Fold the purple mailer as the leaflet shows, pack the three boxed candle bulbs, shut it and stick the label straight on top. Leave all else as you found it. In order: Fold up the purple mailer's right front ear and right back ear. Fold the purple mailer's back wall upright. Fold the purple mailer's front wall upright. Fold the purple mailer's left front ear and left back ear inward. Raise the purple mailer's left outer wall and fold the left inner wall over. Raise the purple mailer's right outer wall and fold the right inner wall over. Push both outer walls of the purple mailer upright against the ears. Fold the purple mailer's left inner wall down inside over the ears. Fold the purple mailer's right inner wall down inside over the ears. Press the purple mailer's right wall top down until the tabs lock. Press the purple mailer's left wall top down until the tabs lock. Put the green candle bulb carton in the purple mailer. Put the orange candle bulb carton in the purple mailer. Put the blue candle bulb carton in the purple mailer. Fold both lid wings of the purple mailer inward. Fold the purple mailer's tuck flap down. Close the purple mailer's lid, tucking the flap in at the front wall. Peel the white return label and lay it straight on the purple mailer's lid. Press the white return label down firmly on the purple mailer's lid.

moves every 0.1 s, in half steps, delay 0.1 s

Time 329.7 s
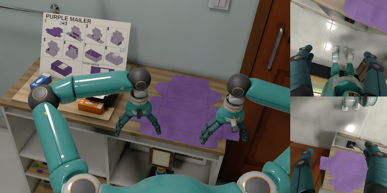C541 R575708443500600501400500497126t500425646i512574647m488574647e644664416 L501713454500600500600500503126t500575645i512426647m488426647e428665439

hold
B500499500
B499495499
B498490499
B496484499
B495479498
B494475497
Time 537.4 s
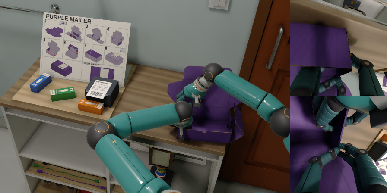C541 R545725503461590521408463488000t500495644i512506646m488502647e619682437 L545740490510583555401506508002t500514645i512496641m488495643e472689424

R506542502
R508542500 Lt500494498i500502500m500502500
R508542500
Lt500495499
Li500502500
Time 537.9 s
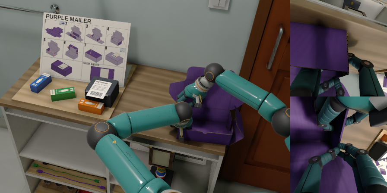C541 R546725503461590521408463488000t500495644i512506646m488502647e620682438 L545741489510583555401506508003t500514644i512495642m488493644e472689424

hold
R501540502
R499528502 Lm500504499
R500516500
R500504500
R502496499i500493498m500496498
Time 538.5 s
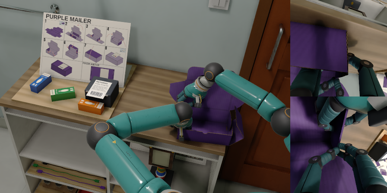C541 R546725503462590520407464488000t500494645i512505646m488502647e619682437 L545741489510583555401507508003t500514645i512495643m488493644e472689424

R502500499t500504498i500493498
R504506499t500505497i500492497m500495497
R506514502t500506497m500494497
R508522502t500507497i500491496
R508528502m500494497
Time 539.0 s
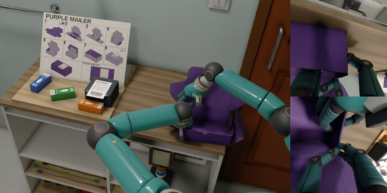C541 R547724502463591520407465488000t500495644i512504647m488502646e620681437 L545741490510583555401507508003t500514645i512495643m488493645e472689424

R508538502t500507497i500490496m500493497
R507546504t500507496i500488495m500492496
R507552504t500508496
R505552504t500505497i500489497m500494497
R505552504t500501500i500492499m500497499
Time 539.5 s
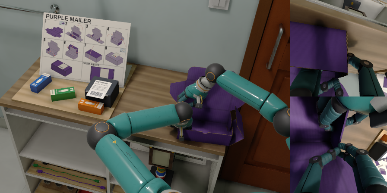C541 R547725502461590521408463488000t500497643i512506646m488502646e622683438 L545741489510583555401507508003t500514645i512495643m488493645e472689424

hold
Rt500501500
R505548504
R503534503
R501516502
R500500500e488488499
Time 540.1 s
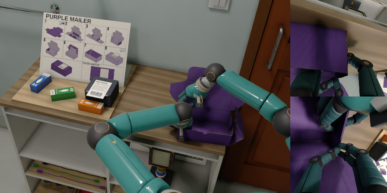C541 R547725502461590520408463488000t500495644i512507646m488502647e621683438 L545741489510583555401507508003t500514645i512495643m488493645e472689424

R500488500501502496500t500502499m500496498e497480497
R500486500501502511500t500503498i500491497
R501490498499504525500m500495498
R502502499497504532500t500503499i500497498m500498499
R501502498499504533500t500505498i500496497m500497498
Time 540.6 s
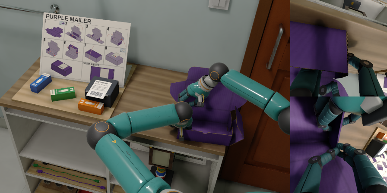C541 R547723502453586520412454491000t500495644i512502647m488502646e626682439 L545741490510583554401507508003t500514645i512495643m488493645e472689424

R501502496499504533500t500501500i500500499m500500499
R499502496497506534500
R501504498497506534500
R501504498500504531500i500498499
R501502498499502518500
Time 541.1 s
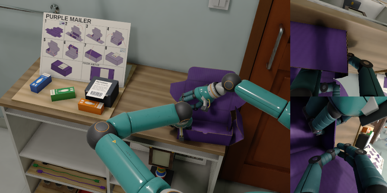C541 R547723501430568522429429495000t500495644i512504646m488503646e642692440 L545741490510583554401507508003t500514645i512495643m488493645e472689424

hold
R498500499499500502500
hold
hold
R502508501
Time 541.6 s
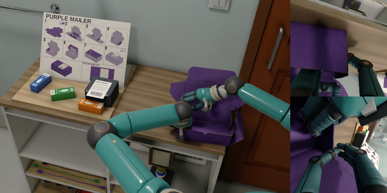C541 R546723501426564522434425496000t500495644i512504646m488503646e646696440 L545741490510583554401507508003t500514645i512495643m488493645e472689424

R502514501
R502518501
R502518501
R504522501t500505498i500494498m500495498
R504526501t500514492i500485493m500486493
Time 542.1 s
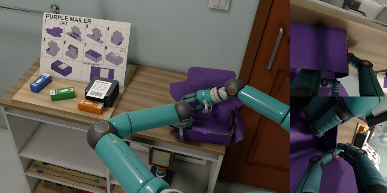C541 R547725501426563523434425496000t500497643i512504647m488504646e646697440 L545741490510583554401507508003t500514645i512495643m488493645e472689424

R502530501t500515491i500483491m500483491
R502532501i500480490m500481491
R502532501
hold
hold
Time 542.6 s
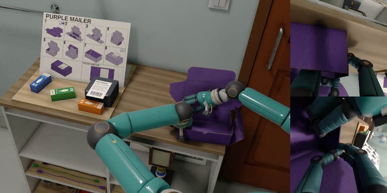C541 R548727501425562523435424495000t500502641i512505647m488502646e647699439 L545741490510583555401507508003t500514645i512495643m488493645e472689424

hold
R502536501e498502501
R503542503
R504548501t500509494i500480491m500485492
R506554502t500505497i500483493m500488494
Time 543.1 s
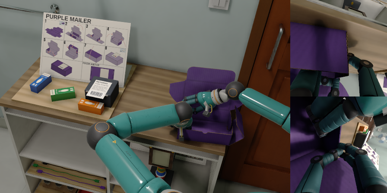C541 R548727501425562523436423495000t500503640i512506647m488502646e647698439 L545741490510583555401507508003t500514645i512495643m488493645e472689424

Rt500501500i500486495m500491496
R503554503t500497502i500489496m500494498
Rt500494503i500490497m500495498
Rm500494498
hold
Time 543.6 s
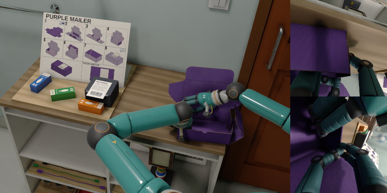C541 R548727501424561523437423495000t500504640i512510648m488505647e648699439 L545741490510583555401507508003t500514645i512495643m488493645e472689424

Rm500493498 Lt500494498i500504498m500503499
R506554502
R506560502
R508564502
R508564502
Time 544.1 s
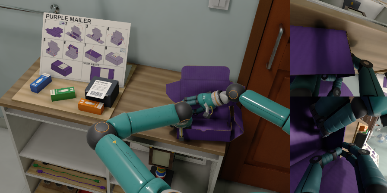C541 R548729502424560523437423494000t500499642i512517651m488511649e648700439 L545741490510583555401507508003t500515645i512495643m488494645e472689424

R508560500t500501500i500478493m500484494
Ri500475492
Rt500503499i500473492m500480493
Rt500503499i500472491m500479492 Lm500501500
hold
R511544499t500496501i500478493m500485494
